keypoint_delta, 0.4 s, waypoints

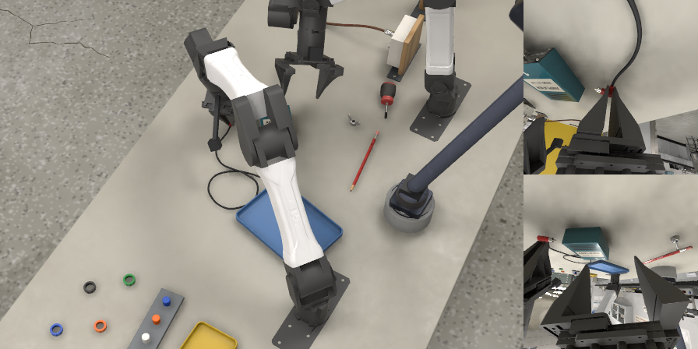R 82 1449 1249, -8 77 -63, 97 20 13, 75. L -73 1499 1208, 22 92 33, -95 13 28, 8. Camera 1524, 0 82 58, 100 0 0

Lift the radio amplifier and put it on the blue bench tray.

R453511483502502501500504508 L483440423497500501488497518
